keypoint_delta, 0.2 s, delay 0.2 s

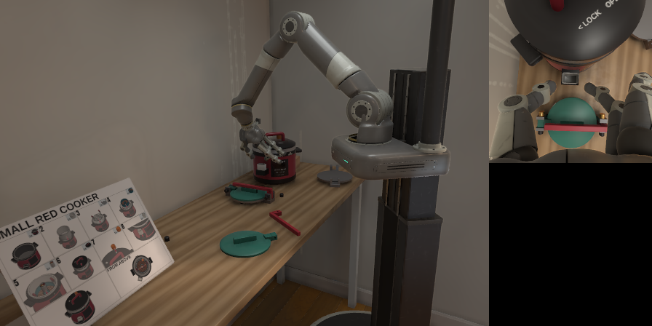R 47 443 1626, 25 88 40, 86 0 -52, 52, tips 0 -39 176, 30 116 165, 0 37 178, -30 122 159. Base. Camera 607, -1 28 96, 100 5 0

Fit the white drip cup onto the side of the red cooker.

R485436477500500499500500498t500499500i500506495m500500500r500503497 B500500500
